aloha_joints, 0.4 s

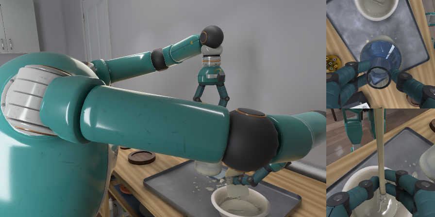R joints 84 43 -67 57 124 -105 -41, 470 -137 129, -62 38 -68, 33 92 21, 1, tips 0 -7 145, 12 11 146, -12 11 146. L joints 108 43 -64 91 -81 101 -110, 470 44 279, 0 0 -100, -100 7 0, 26, tips 0 21 145, 12 -21 146, -12 -22 147. Torso joints 458. Base. Camera 160 -648 447, 21 96 -21, 98 -22 -3
[1.877, 0.746, -1.119, 1.596, -1.405, 1.768, -1.925, 0.20, 0.000, 0.021, 0.145, 0.012, -0.021, 0.146, -0.012, -0.022, 0.147, 1.474, 0.751, -1.164, 0.995, 2.164, -1.830, -0.717, 0.01, 0.000, -0.007, 0.145, 0.012, 0.011, 0.146, -0.012, 0.011, 0.146, 0.458, 0.000, 0.000, 0.000]

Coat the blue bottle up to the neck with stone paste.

[1.863, 0.735, -1.093, 1.583, -1.412, 1.791, -2.657, 0.09, 0.000, -0.010, 0.131, 0.012, 0.003, 0.137, -0.012, 0.004, 0.136, 1.513, 0.910, -1.156, 1.544, 1.951, -1.508, -0.574, 0.00, 0.000, 0.021, 0.128, 0.012, -0.016, 0.130, -0.012, -0.011, 0.135, 0.458, 0.000, 0.000, 0.000]
